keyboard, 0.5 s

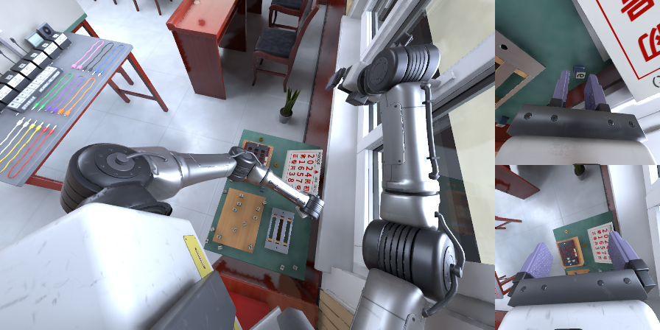R 286 357 372, 5 82 57, 91 19 -36, 94. L 276 815 103, 17 98 9, 86 -19 47, 28. Base. Head 57 68. Camera 874, 0 93 37, 100 0 0

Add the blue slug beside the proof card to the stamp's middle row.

L> d9 f5 s9 q2
